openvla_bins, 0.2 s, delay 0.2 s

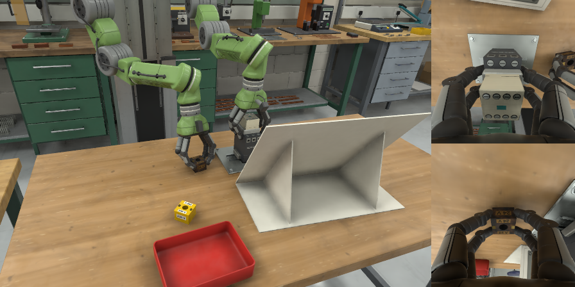R -56 56 916, 12 95 27, 84 -24 48, 33, tips 19 -23 146, 18 25 146, -18 25 146, -18 -24 146. L 102 -36 942, -4 86 52, -95 14 -29, 49, tips 19 31 146, 18 -34 146, -18 -34 146, -18 31 146. Base. Camera 536, 4 -86 -50

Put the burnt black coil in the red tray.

128 128 127 128 128 128 37 128 128 128 128 128 128 128 128 128 128 128 128 128 128 128 128 128 128 105 128 130 128 128 126 128 128 126 128 128 130 128 128 128 128
